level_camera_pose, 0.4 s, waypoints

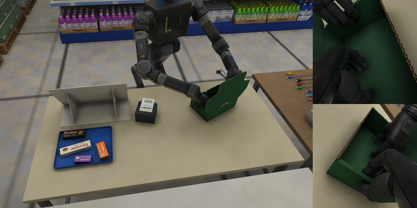R 295 1009 989, 0 100 0, 83 0 56, 4, tips 16 36 124, 21 54 125, 5 55 125, -13 54 122, -27 54 110. L 435 1044 1062, 5 100 5, 68 -7 73, 45, tips 15 -17 124, 21 -78 125, 4 -76 125, -12 -78 121, -27 -80 109. Base. Camera 1843, 2 71 71, 100 -2 0
R574752497500600500583500556004t500500500i500500500m500500500r500500500l500500500 L609761516505600505568493573045t500500500i500500500m500500500r500500500l500500500 B500500500

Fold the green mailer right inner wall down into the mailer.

R574752497500600500583500555000t502533485i498485494m500493496r501494497l502496499 L609762516506600506568491572045i499500501 B499501500
